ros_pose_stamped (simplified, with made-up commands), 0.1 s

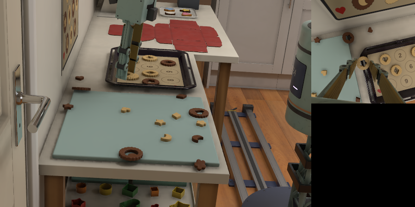R 709 123 873, 10 -4 -99, -35 -94 0, 55. Camera 685 1638 1399, -4 -92 -39, -100 2 7
pose: {position: {x: 0.7095, y: 0.1232, z: 0.8733}, orientation: {x: 0.982, y: -0.180, z: 0.055, w: 0.012}}
gripper: {position: 0.0547}

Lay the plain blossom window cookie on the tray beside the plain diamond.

pose: {position: {x: 0.6747, y: 0.0789, z: 0.8733}, orientation: {x: 0.992, y: -0.119, z: 0.047, w: 0.014}}
gripper: {position: 0.0529}
